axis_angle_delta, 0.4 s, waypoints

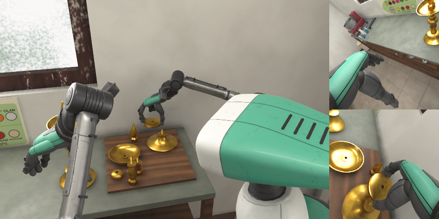R 565 -454 909, -1 -1 -100, 100 -1 -1, 70, tips 15 5 125, 23 90 126, 7 90 125, -10 43 56, -22 42 51. L 521 133 1137, 0 0 -100, -100 0 0, 96, tips 15 12 123, 21 -106 124, 4 -106 125, -13 -107 122, -28 -104 102. Base. Camera 143 514 1568, 31 -81 -50, -94 -35 -1

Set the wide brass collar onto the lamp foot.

right position: -3.6 -1.0 -1.8; rotation: 0.52 0.42 -0.75 0.4; gripper: 5.6; thumb: 0.1 2.4 -0.2; index: -0.1 -1.2 0.0; middle: 0.0 -1.3 -0.1; ring: 0.0 -0.1 0.1; little: 0.0 0.0 0.0
left position: -0.2 0.0 0.1; rotation: -0.86 -0.48 0.16 0.2
base: 0.0 0.0 0.0
